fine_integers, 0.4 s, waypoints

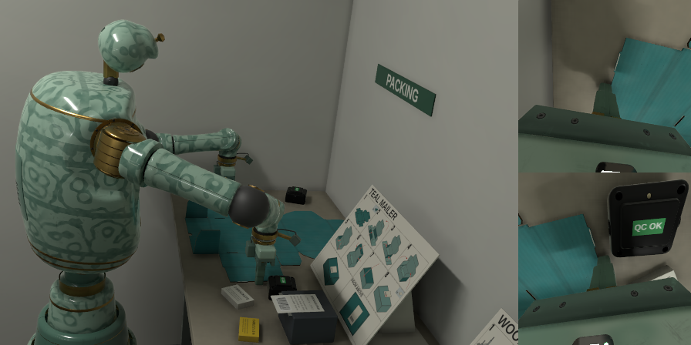R 453 -189 12, -1 0 -100, -14 -99 0, 0. L 521 405 12, 0 0 -100, -11 -99 0, 0. Base. Camera -110 -1577 869, 34 88 -34, 94 -32 10
45347,-18852,1206,31319,-2193,-111,0,52107,40519,1203,-31344,1730,33,0,0,0,0

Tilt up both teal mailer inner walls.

45549,-18163,1957,31446,-2138,-145,0,52120,40271,2067,-31394,1759,87,0,7,13,9
